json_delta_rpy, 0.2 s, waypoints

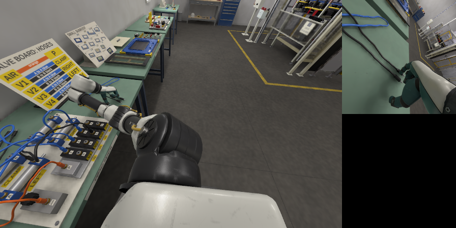R 427 -622 31, -20 7 -98, -32 -95 0, 47, tips 15 4 123, 15 89 125, 6 44 74, -10 40 66, -22 39 60. Base. Head -85 49. Camera 20 -82 577, 3 -65 -76, -100 -9 4

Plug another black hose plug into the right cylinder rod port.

{"arm": {"position": {"x": -0.7, "y": -0.6, "z": -11.8}, "rotation": {"roll": -0.1, "pitch": -0.1, "yaw": 0.0}, "thumb": {"thumb_x": 0.5, "thumb_y": 0.0, "thumb_z": 0.1}, "middle": {"middle_x": 0.0, "middle_y": -0.3, "middle_z": -0.2}, "ring": {"ring_x": 0.0, "ring_y": 0.0, "ring_z": 0.1}, "little": {"little_x": 0.2, "little_y": 0.0, "little_z": 0.1}}, "base": {"forward": -0.1, "left": 0.0, "turn_left": 0.0}}
